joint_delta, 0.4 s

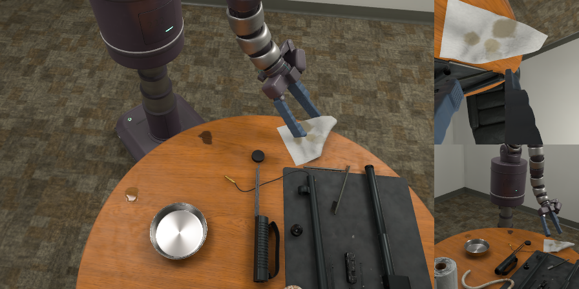R joints -25 24 14 30 -14 -20 -10, 642 211 93, 72 28 -63, -32 95 6, 76. Torso joints 308. Camera 908 -385 873, -40 33 -86, 62 78 1

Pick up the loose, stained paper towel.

R493528494490474472533500
